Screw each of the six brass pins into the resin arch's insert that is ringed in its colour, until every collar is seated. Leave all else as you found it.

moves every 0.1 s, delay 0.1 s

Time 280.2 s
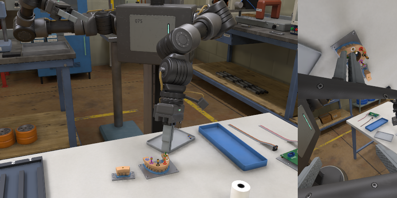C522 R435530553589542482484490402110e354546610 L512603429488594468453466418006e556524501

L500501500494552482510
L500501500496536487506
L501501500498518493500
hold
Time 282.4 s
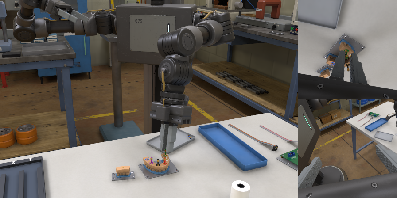C522 R435530553589542482484490402110e354546610 L512603429489594468579489440012e556531500

L500500500506444519500
L499500501507444519500
L500500500507444519500
L500500501507444519500
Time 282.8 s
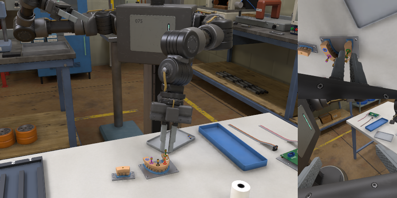C522 R435530553589542482485490402110e354546610 L512603429489594467598515511012e557535499

L500500500506444520500
L500500500506444520500
L501500500507444519500
L500500500507444519500
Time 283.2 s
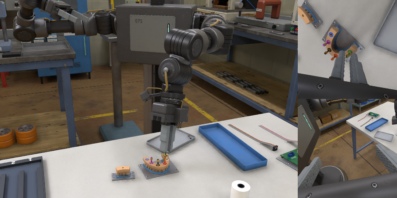C522 R435530553589542482485490402110e354546610 L512604429488594467558533574012e557539499

L499500500507444519500
L500500500506444520500
L500500500506444520500
L501500500507444519500
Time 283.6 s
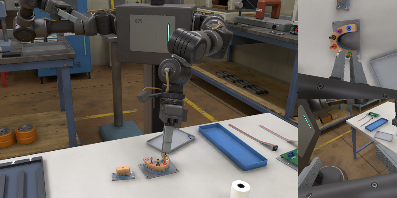C522 R435530553589542482484490402110e354546610 L512603429489594467473529592012e556542499

L500500500507444519500
L499500501507445519500
L500500501506444520500
L501500500506444520500
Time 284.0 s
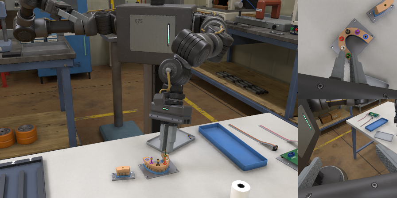C522 R435530553589542482484490402110e354546610 L512604429489594468418510556012e555543500

L501500500506444519500
L500500500507444519500
L499500500507444520500
L499499500507444520500e499502500
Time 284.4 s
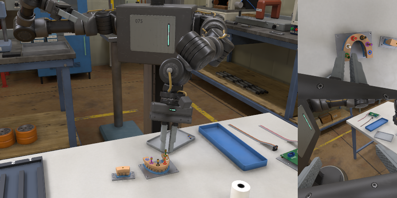C522 R435530553589542482485490402110e354546610 L512604429489594467402484485012e555546500

L501500500506448518497
L501500500504466512500
L500500500501486505500
L500500500500498501497
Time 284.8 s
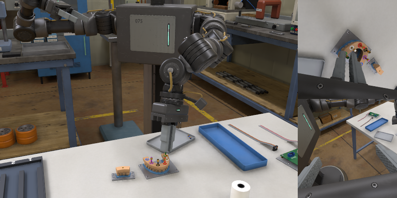C522 R435530553589542482485490402110e354546610 L512603429489594468439468427007e555547500

hold
hold
hold
hold
L500500500497521493506
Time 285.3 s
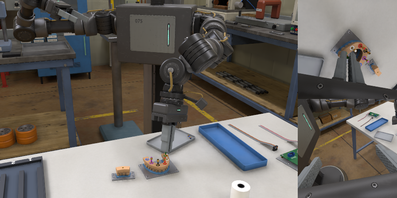C522 R435530553589542482485490402110e354546610 L512603429489594468439468427006e555547500

L500500500495542485500
L500500500493555481500
L500501500493555481500
L500501500494555481506
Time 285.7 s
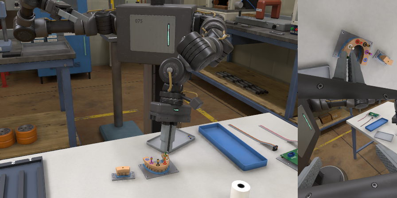C522 R435530553589542482484490402110e354546610 L512603429489594467407479471005e555546499

L500501500494555481500
L501501500494556480500
L501501500493556480500
L501501500493556480500
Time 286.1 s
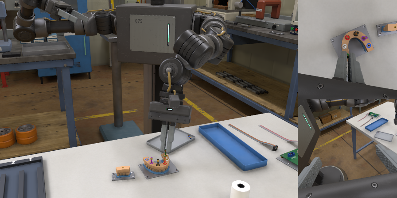C522 R435530553589542481484490402110e354546610 L512603429488594468410504544005e555544499

L501500500493555481500
L502500500494555480500
L502500500493555480500
L501500500493555480500
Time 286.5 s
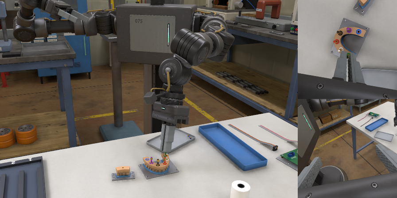C522 R435530553589542482484490402110e354546610 L512603429488594468468527591006e555541499

Re500501500 L501500499493555480500e502491500
L501500499493556480500
L501500499493556480500
L501500499493556481500
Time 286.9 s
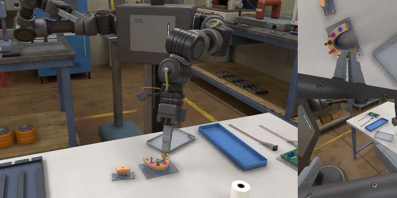C522 R435530553589542482484490402110e354546610 L512603429489594468544534583006e555538499

L501500499493556481500
L501501499493555481500
L501501500493555481500
L501501500493555481500
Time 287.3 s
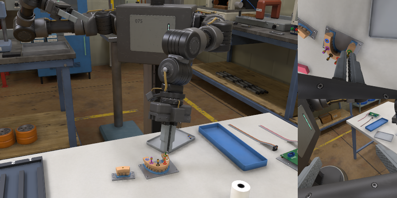C522 R435530553589542482485490402110e354546610 L512603429489594467594520526005e556535499

L501501500494556481500
L501501500494556480500
L501501500493556480500
L501501500493556480500
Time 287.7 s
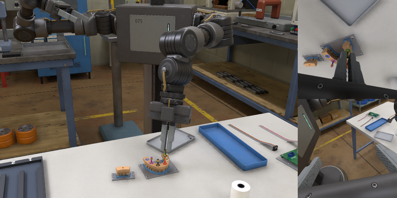C522 R435530553589542481484490402110e354546610 L512604429488594468588495453005e557532500

L501500499493555481500
L501500499493555480500
L501500499493555480500
L501500499493556480500
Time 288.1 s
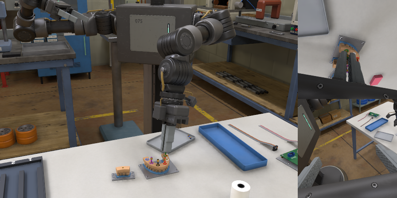C522 R435530553589542482485490402110e354546610 L512604429489594468530472409006e556528500

L501500499493556481500
L500501499493555481500
L500501500493556481500
L500501500493556480500
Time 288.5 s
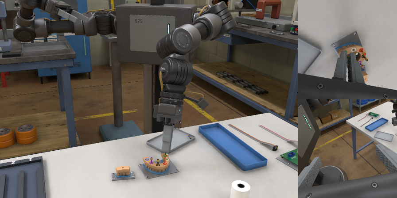C522 R435530553589542482485490402110e354546610 L512603429488594468463466414006e556524501

L500501500494553481510
L500501500496536487506
L500501500498517494500
L500500500499505499500
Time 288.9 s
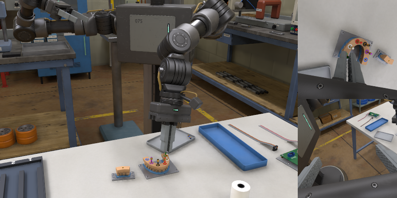C522 R435530553589542482485490402110e354546610 L512604429489594468410477462016e554519502

hold
hold
hold
hold
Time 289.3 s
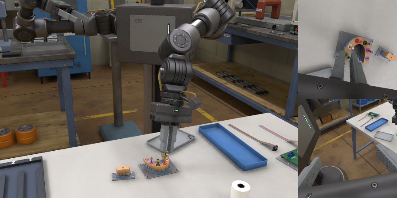C522 R435530553589542482485490402110e354546610 L512604429489594467410477464012e554519502

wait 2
L500500500503478507500
L500500500505456515500
L500501500507443520500
L500500500507442521500
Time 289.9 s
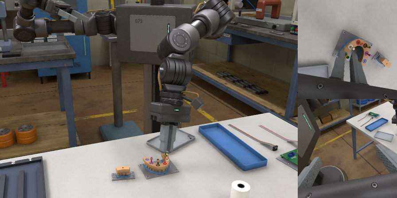C522 R435530553589542482484490402110e354546610 L512604429489594467425471441012e555521502

L500500500507441521500
L500500500507441520500
L500500501507442520500
L500500500507442520500
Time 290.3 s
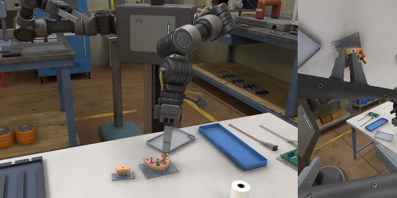C522 R435530553589542482484490402110e354546610 L512604429489594468498467406012e556526500

L501500500507441520500
L500500500507441520500
L500500500507441520500
L500500500507442520500
